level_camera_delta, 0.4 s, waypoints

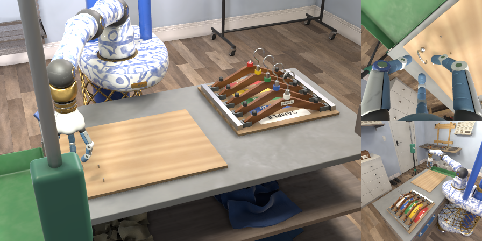R -316 797 1170, 1 100 -2, 73 1 68, 47, tips 0 -32 146, 27 16 147, -27 16 147. Base. Camera 921, -1 51 86, 100 2 0

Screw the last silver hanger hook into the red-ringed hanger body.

R499550501500500500487t500507500i495496500m507497500 B500500500
